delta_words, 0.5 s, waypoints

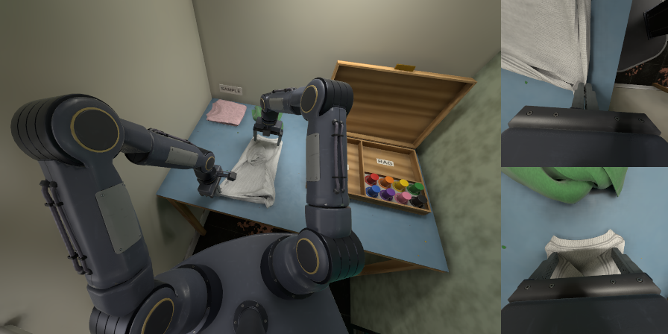R 79 689 596, 0 100 0, 96 0 -27, 103. L -131 680 318, 9 100 -2, -27 1 -96, 3. Base. Head -15 57. Camera 706, 0 84 54, 100 0 0

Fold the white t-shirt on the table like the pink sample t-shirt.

R down 1 tipaway 0 L right 13 up 28 near 7 tipaway 2 tipleft 1 close 1 B500500500 E501500
